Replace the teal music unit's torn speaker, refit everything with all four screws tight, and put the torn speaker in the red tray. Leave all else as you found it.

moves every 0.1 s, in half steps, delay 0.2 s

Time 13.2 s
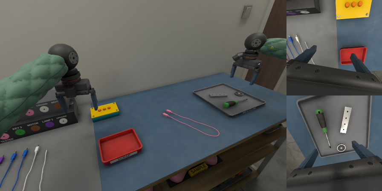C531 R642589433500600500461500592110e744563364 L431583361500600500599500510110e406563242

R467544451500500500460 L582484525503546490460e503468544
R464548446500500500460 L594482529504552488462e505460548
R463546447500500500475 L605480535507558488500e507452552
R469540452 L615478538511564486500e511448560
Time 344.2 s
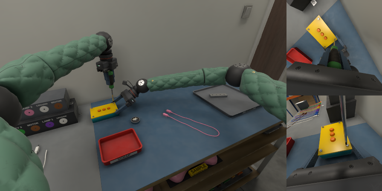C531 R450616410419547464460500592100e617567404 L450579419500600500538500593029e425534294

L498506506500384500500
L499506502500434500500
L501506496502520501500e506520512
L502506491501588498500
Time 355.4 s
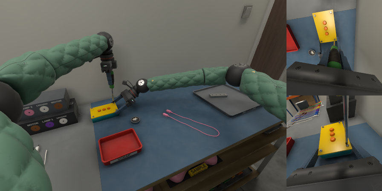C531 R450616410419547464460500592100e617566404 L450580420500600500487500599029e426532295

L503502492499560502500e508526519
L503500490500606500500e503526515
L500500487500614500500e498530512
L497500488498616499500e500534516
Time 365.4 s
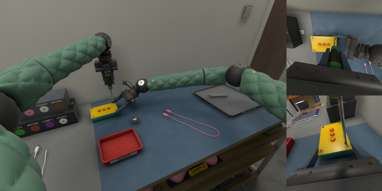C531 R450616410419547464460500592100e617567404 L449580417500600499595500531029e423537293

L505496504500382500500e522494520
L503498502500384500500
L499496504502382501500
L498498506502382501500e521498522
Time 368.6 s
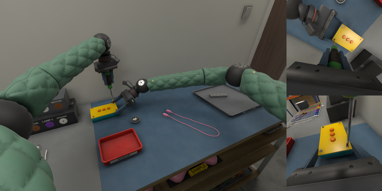C531 R450616410419547464460500592100e617567404 L447581421500600501420500440029e424545297

hold
hold
L497494495499460502500
L495490493499420502500e514498514
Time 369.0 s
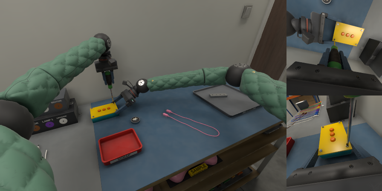C531 R450616410419547464460500592100e617567404 L447581421500600501408501461029e424546297

L493488492500398500500e511494509
L493490489500392500500e510496510
L496494489500390500500e508502509
L497496490500388500500e508504509
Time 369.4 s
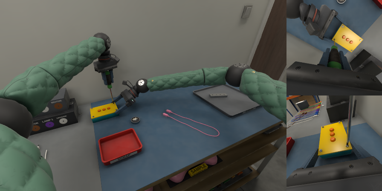C531 R450616410419547464460500592100e617567404 L446581421500600500435500424029e423544297

L500496490500388500500e508504509
L502496488500390500500e508504509
L503496487500390500500e508502509
L503496490500388500500e510500510
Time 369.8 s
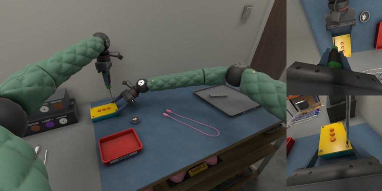C531 R450616410419547464460500592100e617567404 L446580419499600500508500400029e423542295

L506496492501390498500e508504509
L508496493501390498500e510502510
L508496493500388500500e513500513
L507494495500388500500e513500513
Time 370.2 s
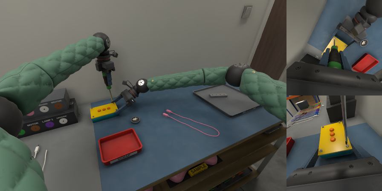C531 R450616410419547464460500592100e617567404 L447580418500600500577500436029e422540294

L508496496500386500500e515502517
L507498498500384500500e516502518
L508498499500384500500
L509494502501384498500e518496517
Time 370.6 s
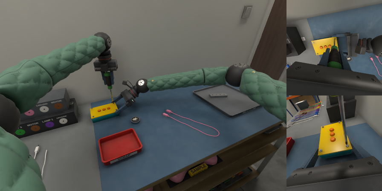C531 R450616410419547464460500592100e617567404 L448580417500600500599500511029e422538293

L506496502501382498500e518496517
L502494504500384500500
L502498504500384500500e519502521
L501498506502382501500
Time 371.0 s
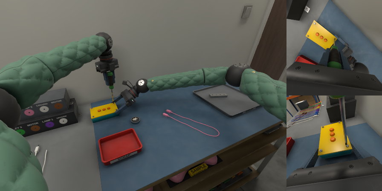C531 R450616410419547464460500592100e617567404 L450580418500600500558500581029e424535294

L499498504502384501500e519498518
L496504505500384500500
L496506502500426500500
L501506496500510500500e510514516
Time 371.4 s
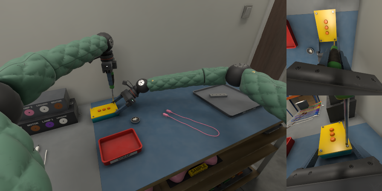C531 R450616410419547464460500592100e617567404 L450581420500600500478500598029e426532295

L503500490500580500500e506520515
L502500488499608502500e503530515
L499500489497610500500e502534514
L497500488498612499500e500530516
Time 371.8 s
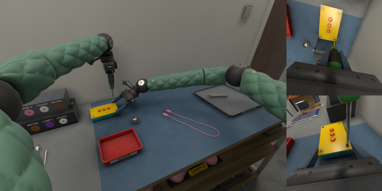C531 R450616410419547465460500592100e617567404 L450581420500600501473499596029e426532294

L497500488498612499500e500530513
L494500488497612500500e503530515
L495500491497610500500e506530518
L493500492497612500500e506528515
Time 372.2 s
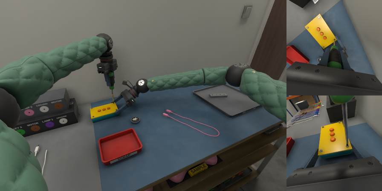C531 R450616410419547464460500592100e617567404 L450581419500600501549499587029e423535293

L492500494497610500500e508528516
L492500494499610502500e506528518
L491500495499610502500e508526516
L491500498499612502500e511524519
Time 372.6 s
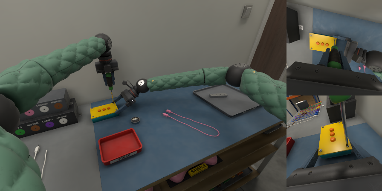C531 R450616410419547464460500592100e617567404 L449581418500600501597500526029e422538293

L491500498497610500500e512524520
L493500499499610502500e512522520
L496500499499590502500
L497500498499552502500
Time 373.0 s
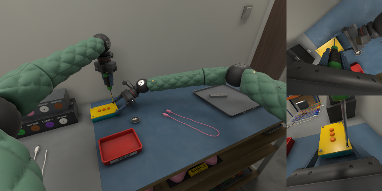C531 R450616410419547464460500592100e617567404 L447581418500600500586500450029e422541294

hold
hold
L498500496497520500500
L497502498497542500500
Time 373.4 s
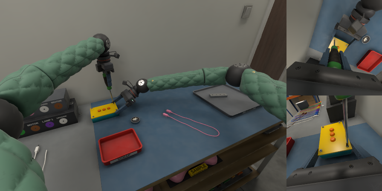C531 R450616410419547464460500592100e617567404 L447581418500600501559501419029e422542294

L497502500499552502500e515514520
L498502499499552502500
L498502499499552502500
L497502500498552499500
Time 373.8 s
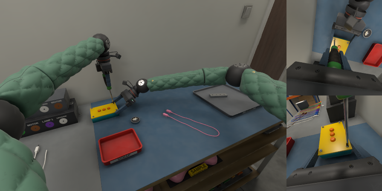C531 R450616410419547464460500592100e617567404 L446581419500600501539501408029e422543294

L497502500498552499500e515514520
L500502500499552502500
L501502498499552502500
L500502500499552502500
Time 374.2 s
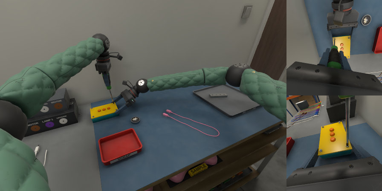C531 R450616410419547464460500592100e617567404 L446582419500600501503501400029e422544295

L500502500497552500500
L501502498497552500500e516512518
L501502498500552500500
L501502498498552499500
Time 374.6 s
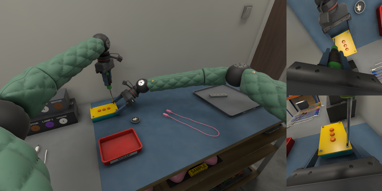C531 R450616410419547464460500592100e617567404 L446582420500600501466501406029e423545296

L501502498497552500500
L504502498499552502500
L502502497498552499500e515512520
L502502497498552499500
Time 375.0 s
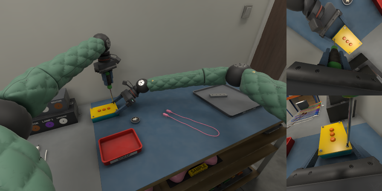C531 R450616410419547464460500592100e617567404 L447582421500600501434500425029e423545297

L502502497497552500500
L502502497497552500500
L502502497498552499500
L501502496498552499500e513512516
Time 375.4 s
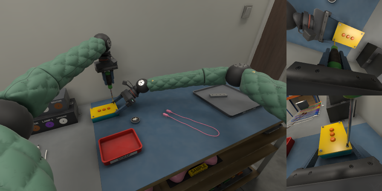C531 R450616410419547464460500592100e617567404 L447581421500600501412500453029e424546297

L502502494498552499500
L504502495499548502500
L502502497499532502500
hold
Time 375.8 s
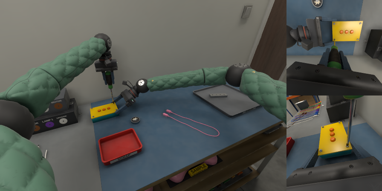C531 R450616410419547464460500592100e617567404 L448581421500600501401500488029e424546297

L498502496
hold
L498500496498498499500
L498494496498484499500
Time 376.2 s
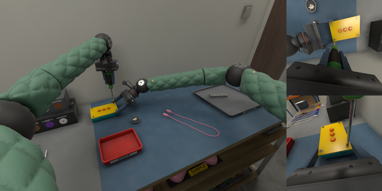C531 R450616410419547464460500592100e617567404 L448582421500600501400500502029e424547298

L497486498499462502500e518498517
L495486496499430502500e518494517
L495488493500404500500e513498513
L493496492500392500500e510504510
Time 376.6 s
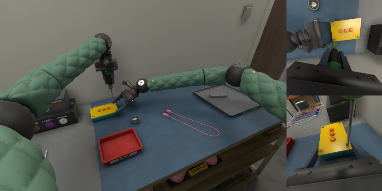C531 R450616410419547464460500592100e617567404 L448581421500600501400500494029e424546298

L493496492500388500500e510502510
L496496492500388500500e508504506
L497496490500388500500e508506509
L496496489500386500500e507504508
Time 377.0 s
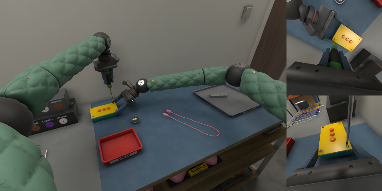C531 R450616410419547464460500592100e617566404 L447580421500600500433500426029e424544297

L497496490500386500500e508504509
L500496490500388500500e508504509
L503498490500388500500e508504509
L505496491500388500500e510502510
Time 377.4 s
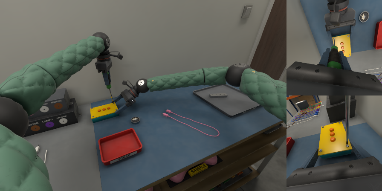C531 R450616410419547464460500592100e617566404 L446580420500600500498500400029e423542295

L505496491500388500500e510502510
L506496492500388500500e511502512
L507496495500388500500e513500513
L508504496500388500500e513504516
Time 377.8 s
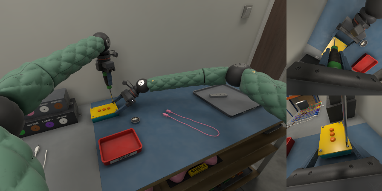C531 R450616410419547464460500592100e617567404 L447580418500600499577500437029e422540294

L505510497500394500500e510508513
L504510495500430500500
L501502496500474500500
hold
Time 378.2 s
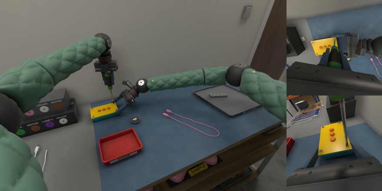C531 R450616410419547464460500592100e617567404 L448581418500600499600500501029e423538294

hold
L498502496500522500500
L497502495500542500500
L494502495500554500500
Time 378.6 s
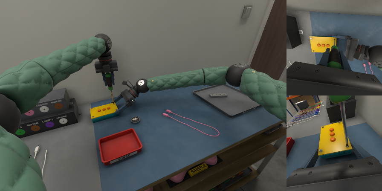C531 R450616410419547464460500592100e617567404 L449582418500600500598500522029e422538293

L495502496498554499500e510518516
L495502496497554500500
L497502498499554502500
L495502496500556500500
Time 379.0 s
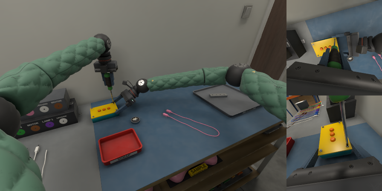C531 R450616410419547464460500592100e617567404 L448582418501600500600499490029e422540293

L495502496500552500500
L497502498500542500500e512512517
L497502498499530502500
L497502498499522502500
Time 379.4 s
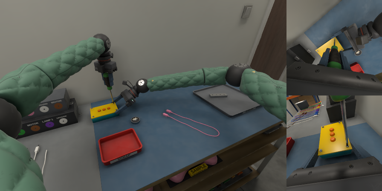C531 R450616410419547465460500592100e617567404 L447582418500600500589500455029e421541294

L498502496500520500500
L498502496500520500500
L498502496500522500500
L498502499499522502500
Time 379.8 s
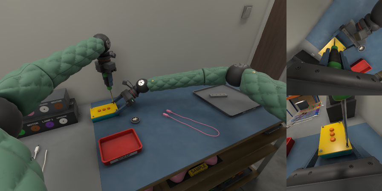C531 R450616410419547465460500592100e617567404 L447582418500600500581500441029e422541294

L498502499497520500500
L497502498500520500500
L498502496500520500500
L498502496500520500500
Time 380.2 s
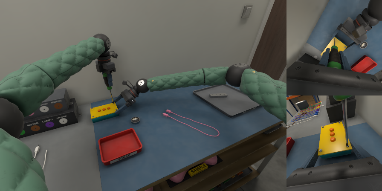C531 R450616410419547465460500592100e617567404 L447582418500600500573500431029e422542294

L500502497499522502500
L498502499500522500500
L497502498498520499500
L497502498500520500500e510512513
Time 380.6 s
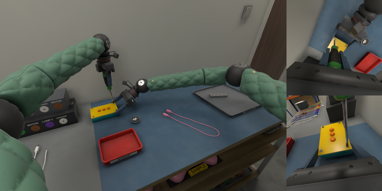C531 R450616410419547465460500592100e617567404 L447582418500600500564500423029e422542294

L500502497500522500500
L500502497500522500500
L500502497500520500500
L500502497500520500500
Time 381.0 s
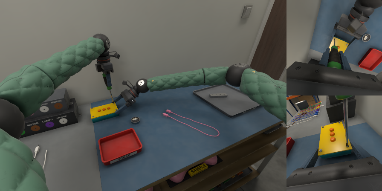C531 R450616410419547465460501592100e617567404 L446582418500600500554500416029e422542294

L498502499498520499500
L498502499498522499500
L500502497500522500500
L500502497500522500500e512508514
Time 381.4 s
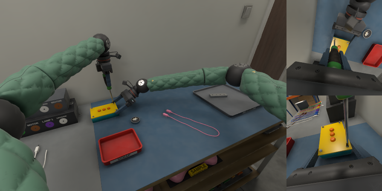C531 R450616410419547465460501592100e617567404 L446582419500600500543500410029e422543295

L498502496500522500500
L500502497498522499500
L500502497500520500500
L500502497498520499500
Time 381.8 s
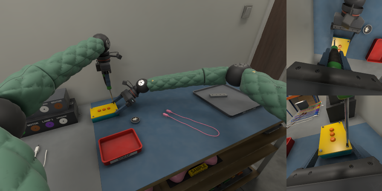C531 R450616410419547465460501592100e617566404 L446582419500600500531500405029e422543295

L500502497498522499500
L500502497498522499500
L500502497500524500500
L500502497498534499500
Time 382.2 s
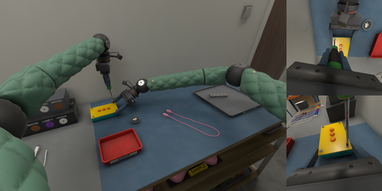C531 R450616410419547465460501592100e617566404 L446582419500600500519500402029e422543295

L500502500498546499500
R500498497500500500500 L501496496500494500500
hold
hold
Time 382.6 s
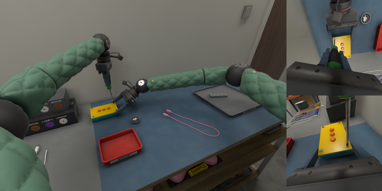C531 R450616410419547465460501592100e617566404 L446582420500600500498500400029e423544296

hold
L500496497
L500496497500498500500e513504513
L500494497498492499500e514502514
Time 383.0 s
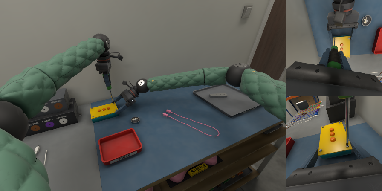C531 R450616410419547465460501592100e617567404 L446582419500600501509501400029e422545295

L498492496498482499500
L498488496498468499500
L501484493500454500500
L502472491500428500500e514492511
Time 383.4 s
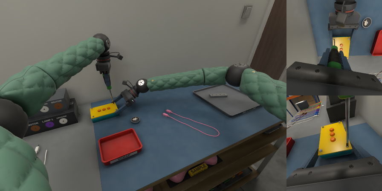C531 R450616410419547464460501592100e617567404 L446582419500600500517500401029e422543295

L504462488500404500500e513484506
L508468483500394500500e511488506
L512492479500392500500e502500501
L513498474500394500500e497502495
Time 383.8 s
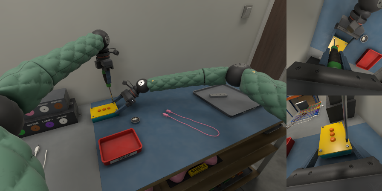C531 R450616410419547465460501592100e617567404 L447577418500600500567500426029e423540294

L515498471500394500500e497500495
L518498468500396500500e495498493
L521498468501394498500e495496496
L521494468501396498500e495494493
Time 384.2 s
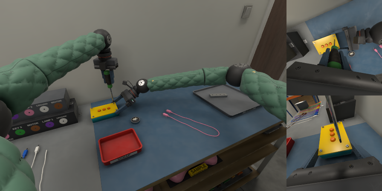C531 R450616410419547465461501592100e617567404 L450577413499600500600501493029e420537291

L518496468498398499500e498496496
L517496470498394499500e498494493
L518498474500392500500e499492494
L516496477500390500500e502490497
